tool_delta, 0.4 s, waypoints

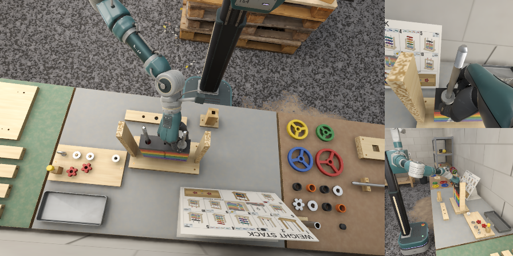R 40 704 198, 42 89 -20, -42 -1 -91, 20, tips 15 22 124, 15 71 126, 7 43 69, -10 42 60, -22 40 54. Base. Camera 933, 10 93 34, 99 -10 0

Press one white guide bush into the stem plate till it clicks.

R505500489505501500501t501499500i500500500m500500505r500500505l501499504 B500500500
